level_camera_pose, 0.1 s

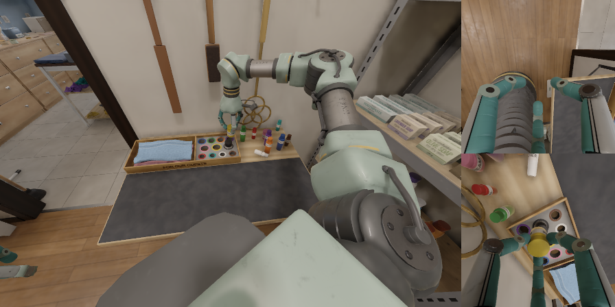R 4 408 554, 0 100 0, -76 0 -65, 31, tips 0 -23 147, 21 12 146, -20 12 147. L -457 400 41, -11 98 14, -58 -18 79, 48, tips 0 32 147, 27 -16 147, -28 -16 147. Base. Head -36 46. Camera 545, 0 72 69, 100 0 0
R501602388500600500424500435031t500500500i500500500m500500500 L386600260489598514442482579048t500500500i500500500m500500500 B500500500 E500500

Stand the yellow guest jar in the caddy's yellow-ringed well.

R494604387499600500427499432016t500506498i494495497m508495497 Lm501501500
